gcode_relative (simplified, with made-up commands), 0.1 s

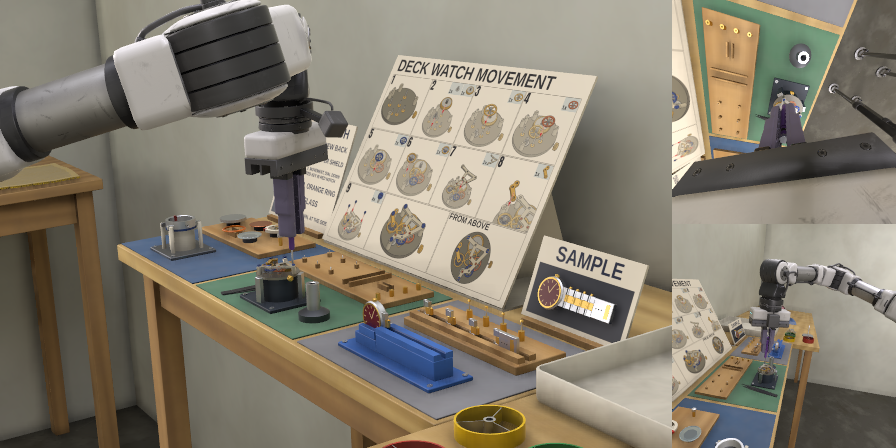R 671 170 942, 0 0 -100, -75 -67 0, 8. Base. Camera 369 -1132 1281, 26 93 -25, 96 -28 -5

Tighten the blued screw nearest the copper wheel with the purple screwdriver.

G91 G1 X0.2 Y0.0 Z-0.4 A-0.1 B0.2 C12.0 S0.4
